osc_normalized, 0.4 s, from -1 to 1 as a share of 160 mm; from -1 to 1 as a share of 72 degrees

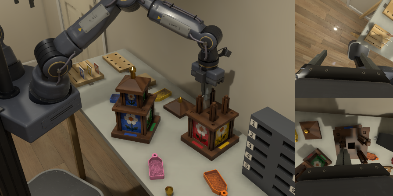R 320 -674 192, 0 0 -100, -24 -97 0, 2. L 401 382 334, 0 0 -100, 0 -100 0, 110. Base. Camera -635 -1119 885, 67 49 -56, 57 -82 -4

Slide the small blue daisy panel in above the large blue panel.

[0.000, 0.000, 0.000, 0.000, 0.000, 0.000, 0.71, 0.000, 0.000, 0.000, 0.000, 0.000, 0.000, -1.00, 0.000, 0.000, 0.000]
